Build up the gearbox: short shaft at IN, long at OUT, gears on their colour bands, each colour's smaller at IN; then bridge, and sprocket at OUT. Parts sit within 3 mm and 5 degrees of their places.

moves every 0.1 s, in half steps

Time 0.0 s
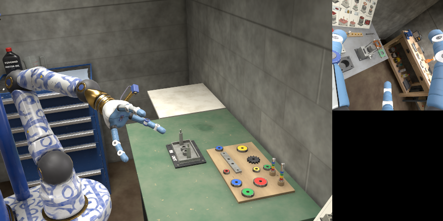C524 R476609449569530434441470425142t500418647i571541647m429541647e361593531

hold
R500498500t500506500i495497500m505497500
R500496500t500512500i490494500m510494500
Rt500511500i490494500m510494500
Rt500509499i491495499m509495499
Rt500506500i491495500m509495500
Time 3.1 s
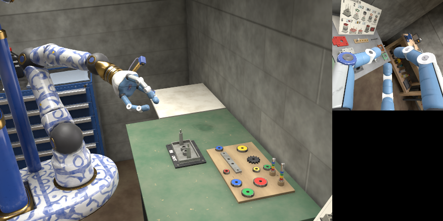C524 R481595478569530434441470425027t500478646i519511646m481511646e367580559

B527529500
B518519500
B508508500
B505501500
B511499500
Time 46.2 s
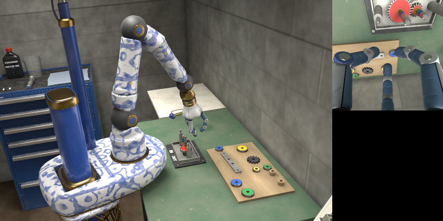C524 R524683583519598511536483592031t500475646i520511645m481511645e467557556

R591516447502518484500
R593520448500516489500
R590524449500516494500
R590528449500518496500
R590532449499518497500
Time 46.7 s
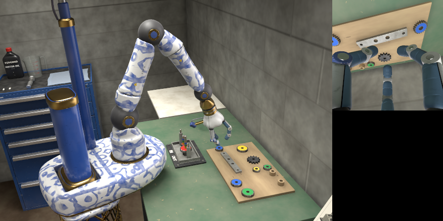C524 R548688570529595508549478584039t500472646i524514646m476514646e483562556

R590534451498518499500
R587538452500516500500
R586542454500516504500
R585546453500518511500
R578548459498518521500
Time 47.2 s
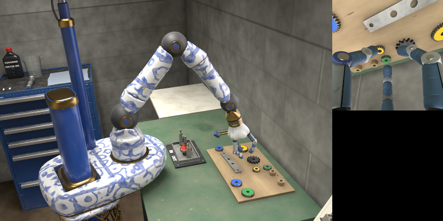C524 R572699556525597503563481576039t500472646i524514646m476514646e504575554

R564548467498516527500e573580515
R544544481497514529500
R525536490497514529500
R510520495499510519500
R503508499
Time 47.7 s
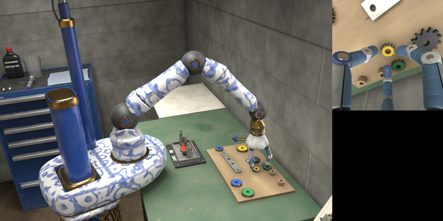C524 R582709551500600500575500567039t500472646i524514646m476514646e519594557

hold
hold
R502508501501506498500
R504520501500510500500
R504524501500508500500
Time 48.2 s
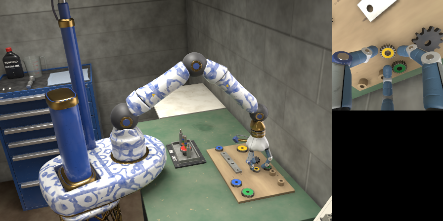C524 R582712551500600500577500563039t500472646i524514646m476514646e520596558

R502524501t500502500i498499500m502499500
R499518497t500505500i496498500m504498500
R498510499
R500504500t500505500i496498500m504498500
Rt500505500i496498500m504498500
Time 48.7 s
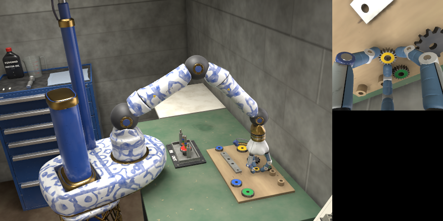C524 R582716551500600500578500562030t500477646i520512646m480512646e522598558

Ri496498500
Rt500505500i496498500m504498500
Rt500503499i497498499m503498499
Rt500508496i490494495m510494495
Rt500513493i483490490m517490490
Rt500515493i482489489m518490490
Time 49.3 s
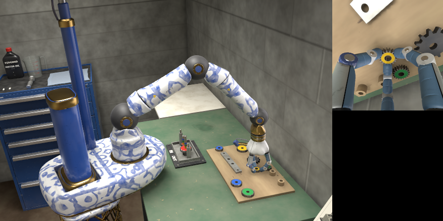C524 R582716551500600500578500562023t500481646i517511646m483510646e522598558

hold
hold
R495472502501494485500
R487442506501488470500
R468424516501488464500
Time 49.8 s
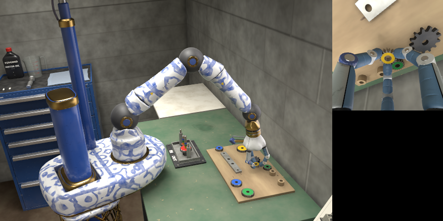C524 R581708552515599501574488567023t500481646i517511646m483510646e517590557

R453420527502488467500
R441426537501486475500
R430436544501486481500
R426446548502486490500
R423454550501486496500
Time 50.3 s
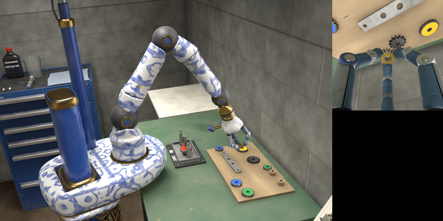C524 R564690564534594506561474575023t500481646i517511646m483510646e494568555

R420462553503486499500
R417468554502486501500
R416472556503486503500
R416476557502486505500i483488490
R416480556502486507500
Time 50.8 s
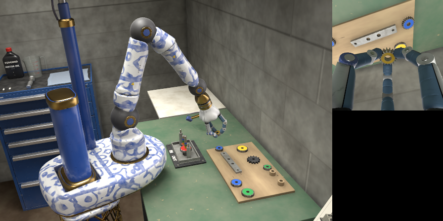C524 R541682579532594512550472582023t500481646i517510646m484509646e474559556

R416486557501486509500
R416492557499486515500
R414498561495484519500
R414506561493484519500
R417516558494486517500
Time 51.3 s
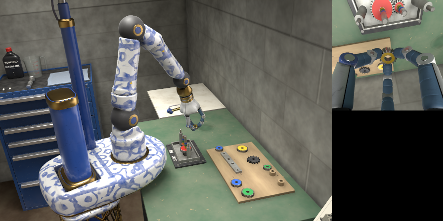C524 R518681594519598512541481589023t500481646i517510646m484509646e464557557

R427528549494486517500
R441540542491486518500
R466544528484486520500e532520562
R486538514481486521500
R495526507488492515500
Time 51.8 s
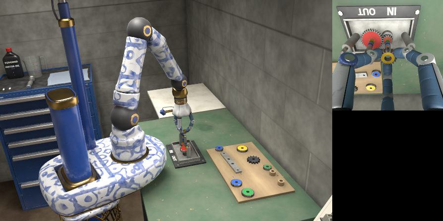C524 R507691602501600501532499595023t500481646i517510646m484509646e470561569

R500512500
hold
hold
hold
R499506502
R499514502
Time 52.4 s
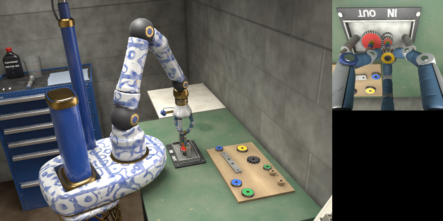C524 R506693602500600500532499595023t500481646i517510646m484509646e472562571

R499518502
R500518500
R501526498
R501534498
R500538500
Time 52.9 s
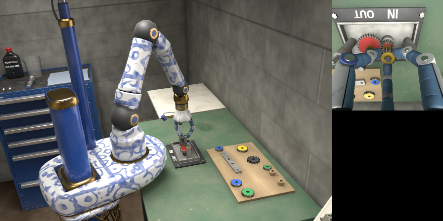C524 R506700602500600500532500595023t500481646i517510646m484509646e476565576

R500536500
R500528500
R500520500t500511495i487491493m512493494
Rt500504498i496497498m504498498
R500498500t500499500i501500500m499500500
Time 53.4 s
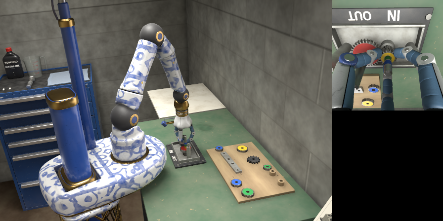C524 R506706602500600500532500595023t500481646i517510646m484510646e480569580

Rt500499500i501501500m499501500
Rt500498500i501501500m499501500
Rt500498500i501501500m498501500
Rt500498500i502501500
R498494499t500498500
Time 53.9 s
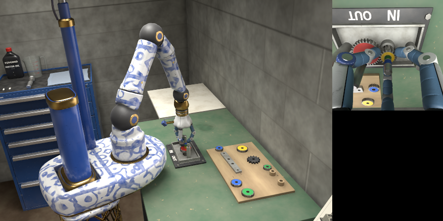C524 R506706602500600501532499595030t500477646i520512646m481511646e480569580

R498472499t500498500m498501500
R500444500501498498500
R501420498511498489500
R504410495519498477500t500497500i503501500m497502500
R533426491522496472500t500497500i503502500
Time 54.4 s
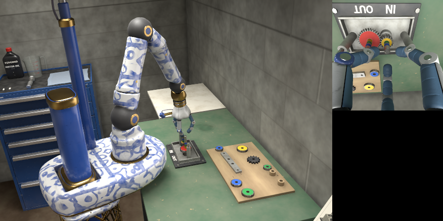C524 R507690602509599508530490595034t500475646i522513646m478512646e468560566

R568452492519496473500t500497500m497502500
R591482492510498480500t500496500i504502500m496502500
R598502491503498486500t500497500i503501500
R598516491499498491500t500495500i505502500m495503500
R598522491497498492500t500497500i503502500m497502500
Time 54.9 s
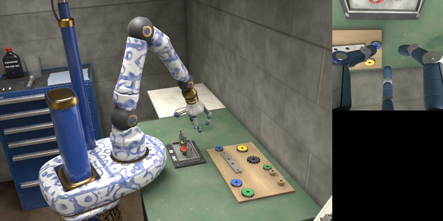C524 R530685600524595517524477594046t500469646i527515646m473515646e473560563

R598526491497496492500t500495500i505503500m495503500
R596530490496496494500t500497500i502502500m498501500
R595534492496498494500t500495500i504503500m496502500
R593538493495498496500t500497500i503502500
R591544492493498502500
